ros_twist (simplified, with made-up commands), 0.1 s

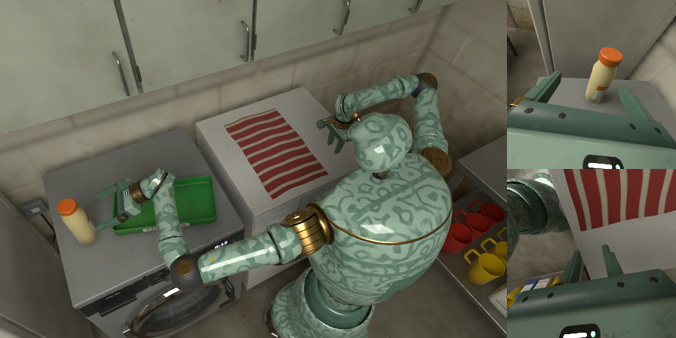R 387 -149 138, 0 0 -100, 100 -5 0, 38. L 480 695 187, 21 90 -38, 97 -23 -1, 105. Base. Camera -198 601 1105, 51 -34 -79, -50 -87 5

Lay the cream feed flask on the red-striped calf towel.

right_twist: {linear: {x: 0.001, y: 0.001, z: -0.077}, angular: {x: 0.00, y: 0.00, z: 0.00}}
right_gripper: {position: 0.038}
left_twist: {linear: {x: -0.005, y: -0.001, z: -0.075}, angular: {x: 0.00, y: 0.00, z: 0.00}}
left_gripper: {position: 0.105}
cmd_vel: {linear: {x: 0.000, y: 0.000}, angular: {z: 0.00}}
